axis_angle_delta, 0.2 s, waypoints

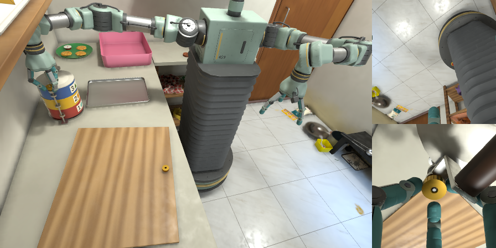R 205 -791 210, 0 0 -100, -23 97 0, 30, tips 0 -23 147, 20 12 147, -19 11 146. L 438 114 237, 0 0 -100, 0 -100 0, 142, tips 0 82 147, 71 -41 147, -71 -41 147. Base. Camera 987 -434 732, -70 20 -69, 18 98 10

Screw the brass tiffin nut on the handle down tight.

right position: 0.2 -0.2 0.0; rotation: 0.00 0.00 -1.00 19.5; gripper: 1.4; thumb: 0.0 0.9 -0.4; index: -1.0 -0.6 -0.5; middle: 0.9 -0.5 -0.5
left position: 0.0 0.0 0.0
base: 0.0 0.0 0.0
